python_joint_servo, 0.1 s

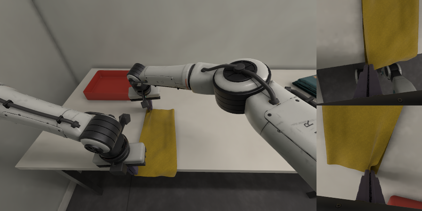R joints 92 -13 -116 46 -89 68 -120, 610 45 831, 31 -10 -95, -1 99 -11, 2. L joints 96 34 -112 133 77 -68 -79, 301 86 830, 5 -10 -99, 0 -99 10, 2. Torso joints 333. Base. Head 0 45. Camera 151 0 1305, 71 0 -71, 0 -100 0
right.servo_j([1.603, -0.221, -2.028, 0.802, -1.556, 1.183, -2.090])
right.gripper.move(0.002)
left.servo_j([1.670, 0.591, -1.951, 2.320, 1.338, -1.184, -1.375])
left.gripper.move(0.002)
torso.move(0.333)
base.move(0.000, 0.000, 0.000)
head.move(0.001, 0.787)

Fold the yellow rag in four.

right.servo_j([1.592, -0.227, -2.033, 0.791, -1.560, 1.177, -2.091])
right.gripper.move(0.000)
left.servo_j([1.666, 0.591, -1.972, 2.318, 1.317, -1.170, -1.371])
left.gripper.move(0.000)
head.move(0.000, 0.786)
